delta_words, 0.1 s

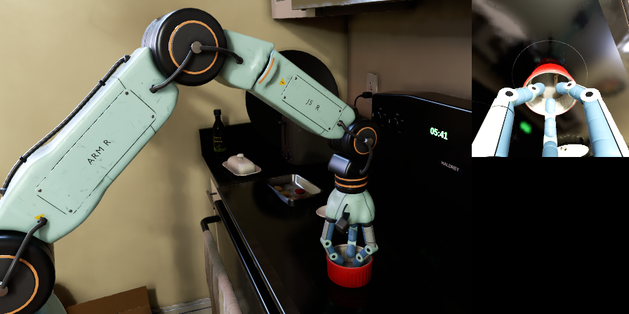R 192 472 707, -1 100 -1, -59 0 81, 22, tips 0 -19 146, 16 9 147, -16 9 146. Camera 1435, -3 33 95, 100 8 0

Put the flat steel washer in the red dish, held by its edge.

R up 4 tipaway 0 open 1t500500500i500500500m500500500
